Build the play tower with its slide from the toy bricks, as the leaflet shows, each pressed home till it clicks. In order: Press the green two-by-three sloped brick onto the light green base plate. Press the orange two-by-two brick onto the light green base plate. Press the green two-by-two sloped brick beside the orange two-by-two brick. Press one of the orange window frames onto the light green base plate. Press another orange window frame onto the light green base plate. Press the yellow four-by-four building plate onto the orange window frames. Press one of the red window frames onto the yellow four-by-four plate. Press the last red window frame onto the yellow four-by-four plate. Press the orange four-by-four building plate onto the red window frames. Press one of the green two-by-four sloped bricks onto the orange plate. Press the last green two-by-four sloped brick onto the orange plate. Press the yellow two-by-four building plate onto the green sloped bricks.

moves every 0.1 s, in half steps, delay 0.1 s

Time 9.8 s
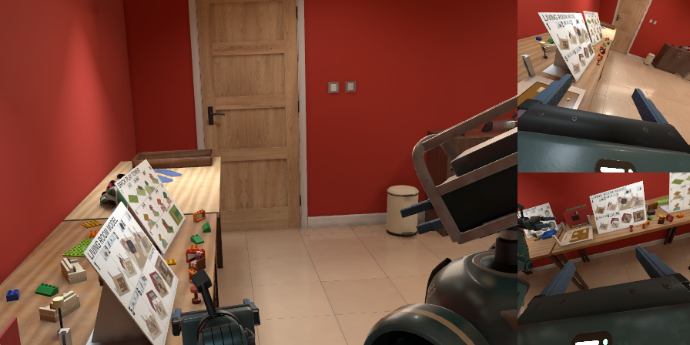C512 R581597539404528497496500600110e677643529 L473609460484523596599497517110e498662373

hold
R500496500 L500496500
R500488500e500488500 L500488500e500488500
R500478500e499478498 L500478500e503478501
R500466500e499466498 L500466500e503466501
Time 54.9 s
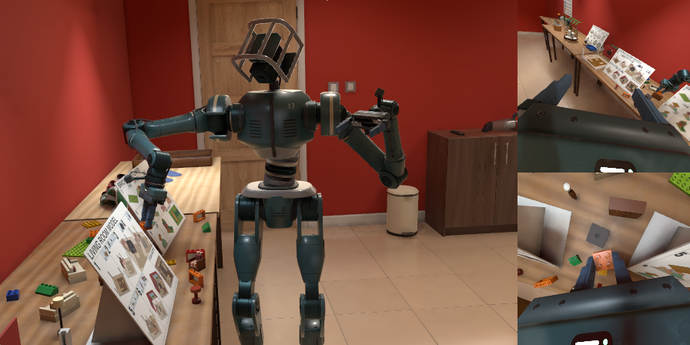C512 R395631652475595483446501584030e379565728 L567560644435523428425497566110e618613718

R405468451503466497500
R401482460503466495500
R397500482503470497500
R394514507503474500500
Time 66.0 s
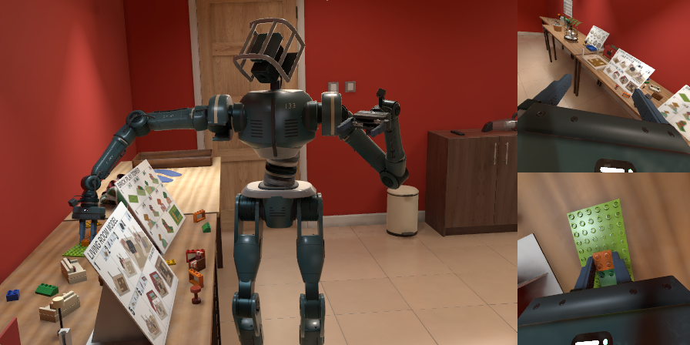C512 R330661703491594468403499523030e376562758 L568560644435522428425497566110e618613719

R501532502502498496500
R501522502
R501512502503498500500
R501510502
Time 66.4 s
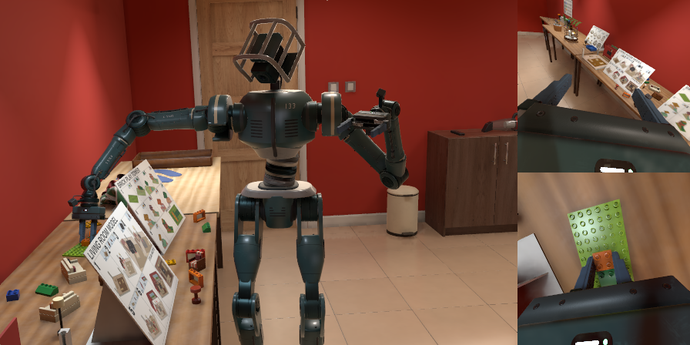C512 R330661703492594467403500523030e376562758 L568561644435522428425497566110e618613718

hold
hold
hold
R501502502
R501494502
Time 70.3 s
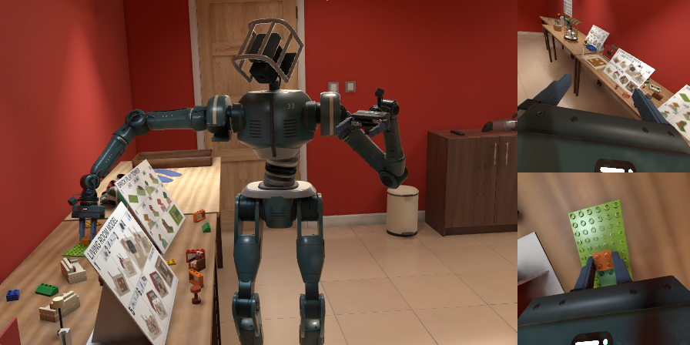C512 R330660703492594468402500522030e376560759 L567560644435523428425497566110e618613718

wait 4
R503502500
R503506500
R500508500
R498512501
R500516500503502500500
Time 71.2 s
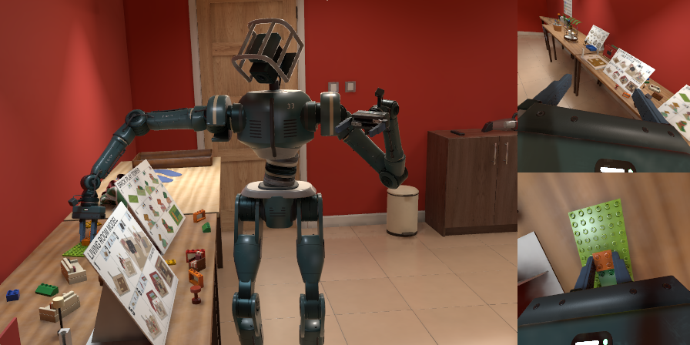C512 R330661703492594468402500522030e376561759 L567560644435523428425497566110e618613718

R501520502
R501528502504500499500
R501526502503498500500
R501526502501500502500
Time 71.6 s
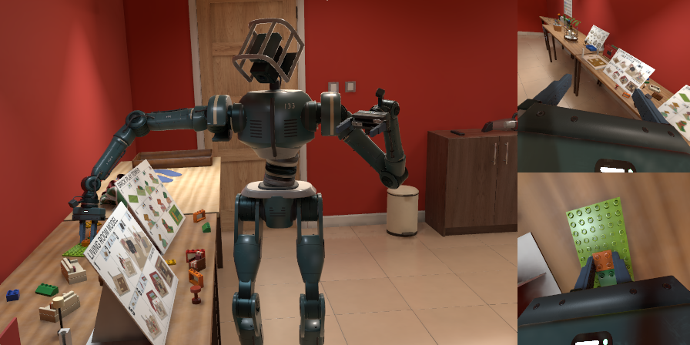C512 R330662703491594468403499523030e376562758 L567560644435522428425497566110e618613718

R501526502502500499500
R501524502502500496500
R501512502
R500502500
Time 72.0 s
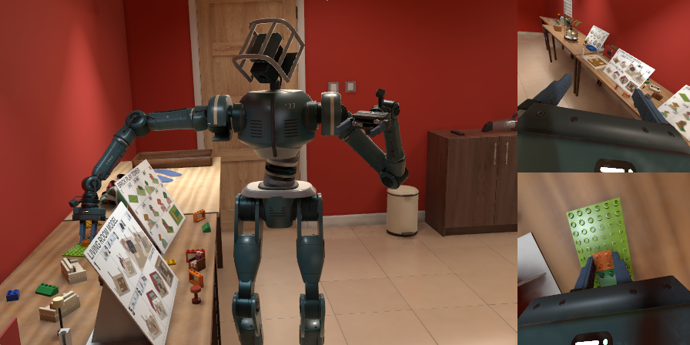C512 R330662703491594467403499523030e376562758 L567560644435522428425497566110e618613718

R500500500
hold
R503500500503500500500
hold
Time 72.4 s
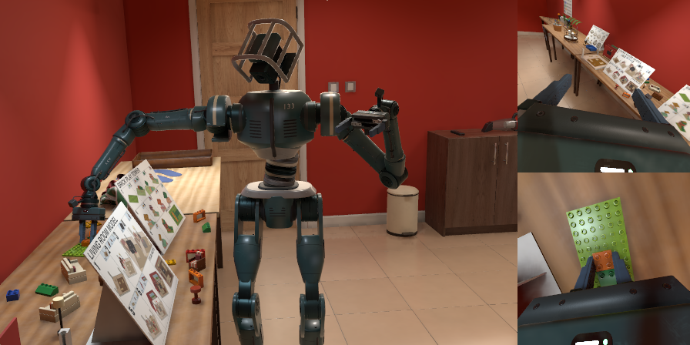C512 R330662703492594468403499523030e376561759 L567560644435523428425497566110e618613718

R500500500
hold
R500502500500500500513
R500502500
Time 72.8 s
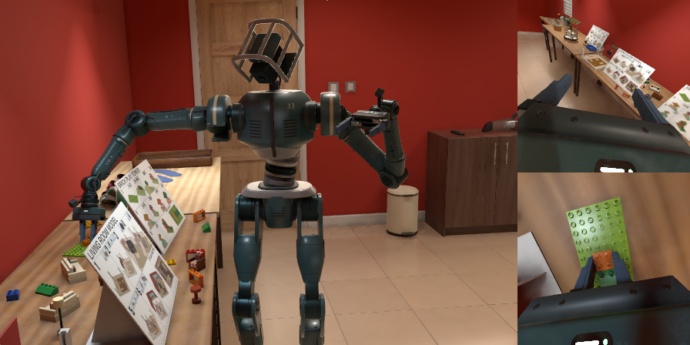C512 R330662703492594468403499523031e376561759 L567560644435523428425497566110e618613718

hold
hold
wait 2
R499484498500500500510
R502464496500498500500
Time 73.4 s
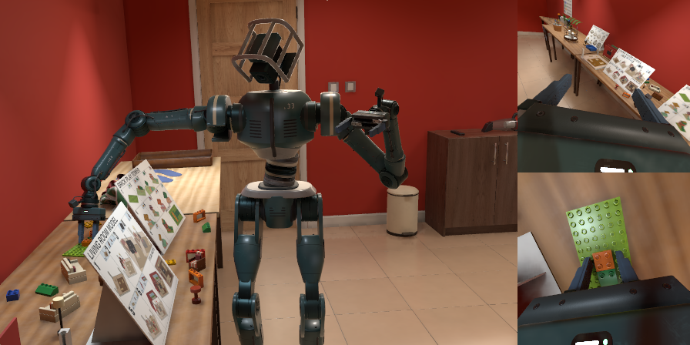C512 R330662703492594468403499523044e376561759 L567560644435523428425497566110e618613718

R506442485500494500500
R514428470499490498500
R520418452499484498500
R525412440499480498500
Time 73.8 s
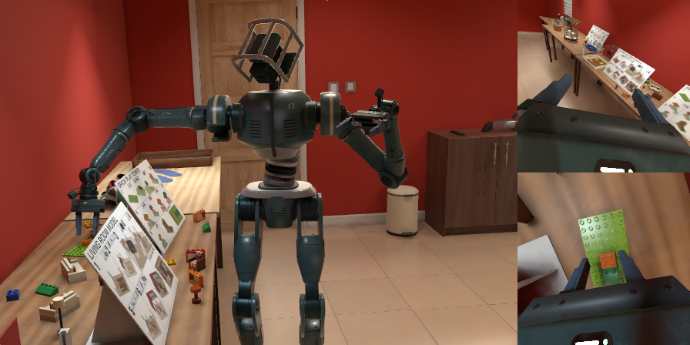C512 R331651700493594468402499519053e376557763 L567560644435523428425497566110e618613718

R529410434499478498500
R530408433499476498500
R532410435499478498500
R534412435500482500500
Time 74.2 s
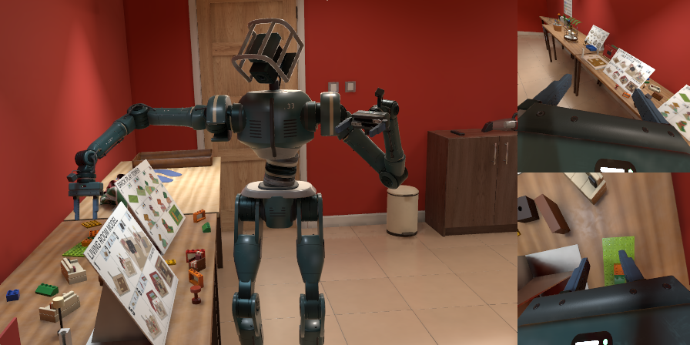C512 R337632688499594466400500504053e376555764 L567560644435523428425497566110e618613718

R540414433500488500500
R546418430499494498500
R555428431498504501500
R563440432498514501500
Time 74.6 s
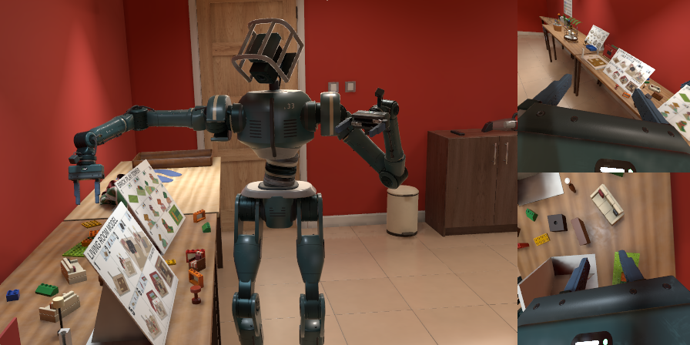C512 R347613672503594466400501494053e376557758 L567560644435523428425497566110e618613718

R576460432500522503500
R583482431501524502500
R587504433506518501500e499520439
R588518434507514499500
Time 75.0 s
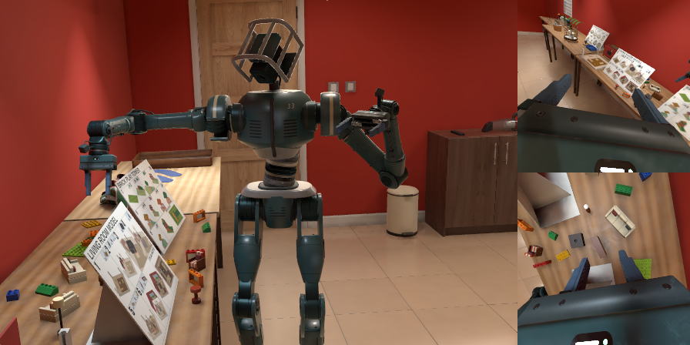C512 R363606658497594466400500509053e376562748 L567560644435523428425497566110e618613718

R589534442504512499500
R590550449504516499500
R584560457502522499500
R583566462500526500500
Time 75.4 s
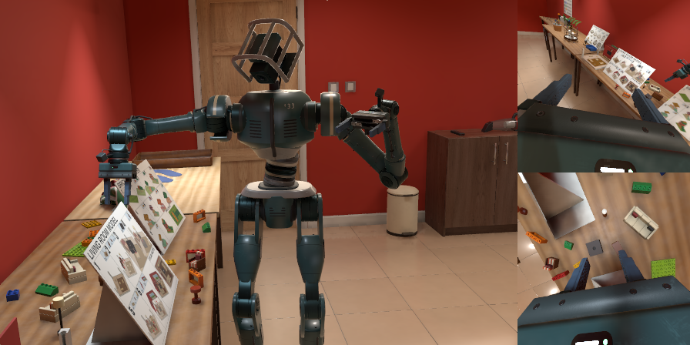C512 R379613647494595471402500518053e377565737 L567560644435523428425497566110e618613718

R581574469498530501500
R578576475497534500500
R576578479496536501500
R574580480496538501500
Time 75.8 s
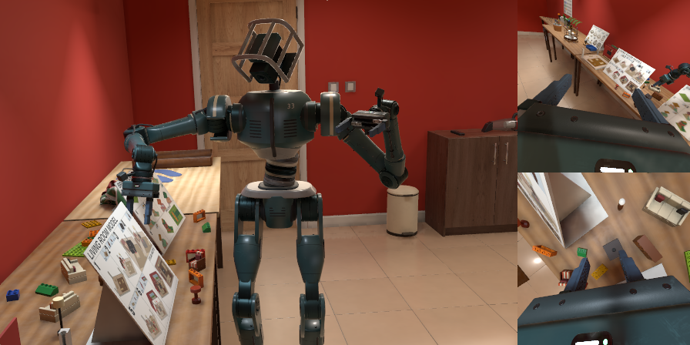C512 R398629640487595472409500541053e382575724 L567560644435523428425497566110e618613718

R573578481496538501500
R566574482497536503500
R555566485497530503500
R541558490497522503500
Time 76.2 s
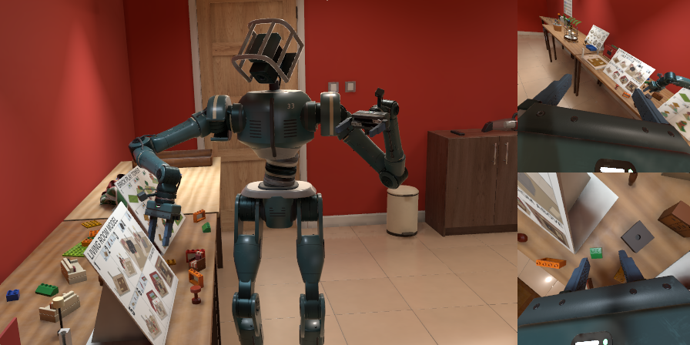C512 R412646636479594475423500563053e391585714 L567560644435523428425497566110e618613718

R521544491498514501500
R508534494
R501518494
hold
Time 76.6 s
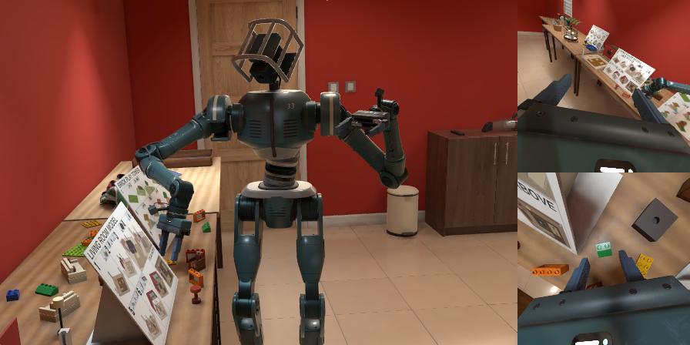C512 R416654634476594476428499570053e394589711 L567560644435523428425497566110e618613718

hold
hold
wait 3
R496512498500502500497
R493524495
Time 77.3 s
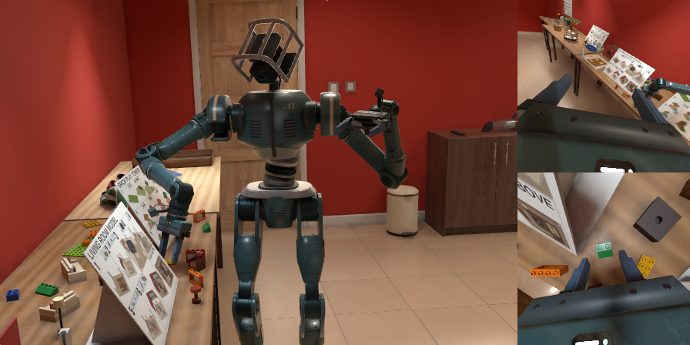C512 R416655634476594476428500570053e394589711 L567560644435523428425497566110e618613718

R492534494500502500500
R491536492500502500500
R491536492
R494530492
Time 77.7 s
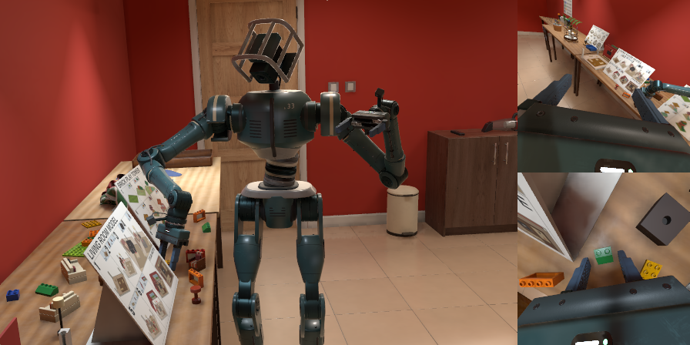C512 R414662632476594476429500571050e396591710 L567560644435523428425497566110e618613718

R496524495
R496516495
hold
hold
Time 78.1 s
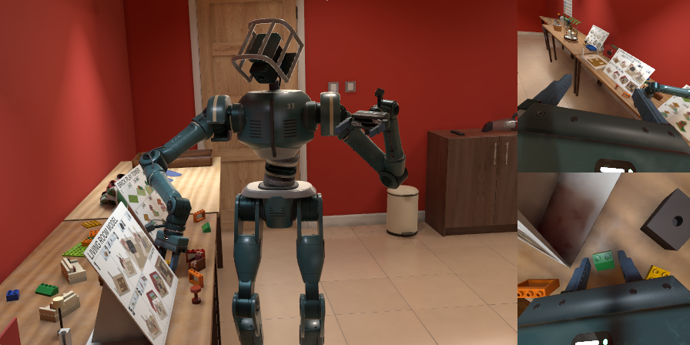C512 R413666631476594476429500571050e398593709 L567560644435523428425497566110e618613718

hold
R500502500500502500460
R500502500500502500460
R498502501500500500460
R497502503500500500463
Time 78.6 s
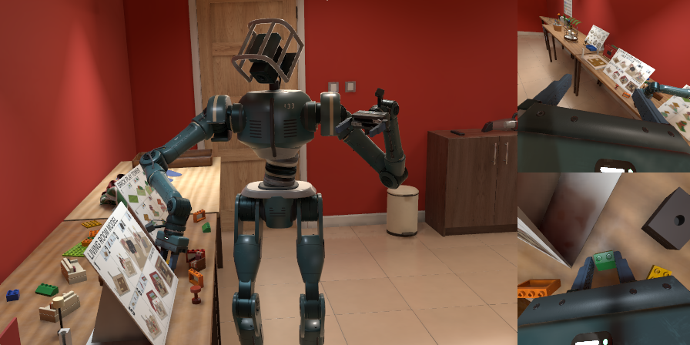C512 R414666631476594476430500571033e398593709 L567560644435523428425497566110e618613718

hold
hold
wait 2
R497486500
R493468501500498500500
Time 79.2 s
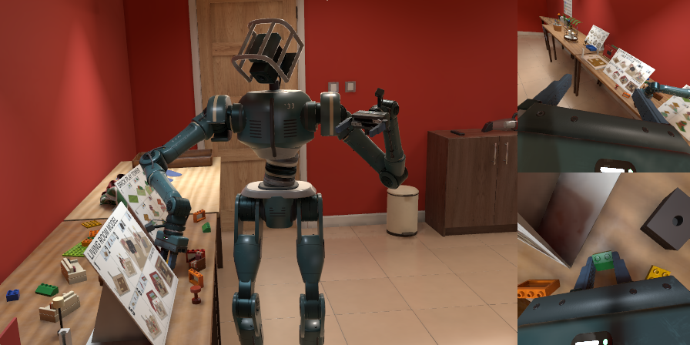C512 R413665631476594476430500571031e398593709 L567560644435523428425497566110e618613718

R476446502500494500500
R457434507500490500500
R436426511500486500500
R426424514499482498500
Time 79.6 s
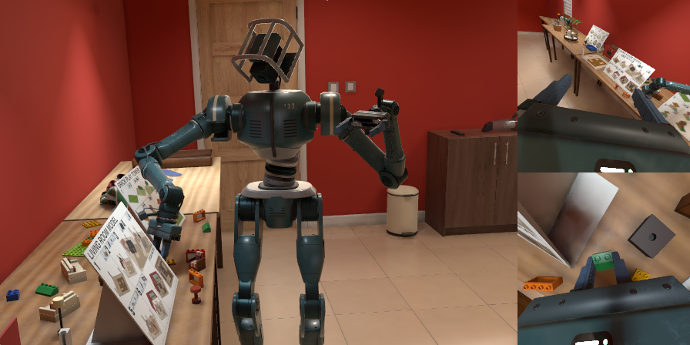C512 R407654632477594475426500568031e393588712 L567560644435523428425497566110e618613718

R419422515500482497500e456446544
R419422515502482499500
R420422517502482499500
R419424521500484500500
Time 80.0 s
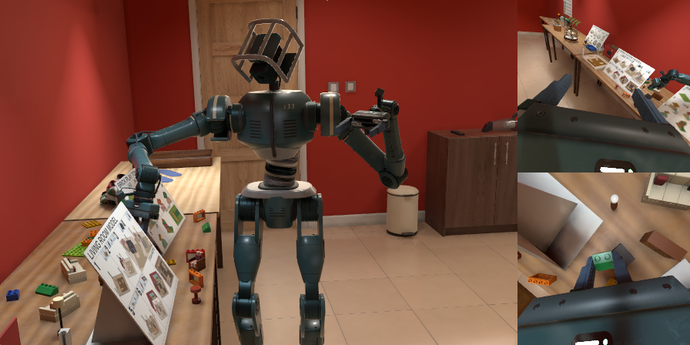C512 R391638636481594472418501557031e384578721 L567560644435523428425497566110e618613718

R415426526500486500500
R417430532500486500500
R418436539502490499500
R416440546503494500500
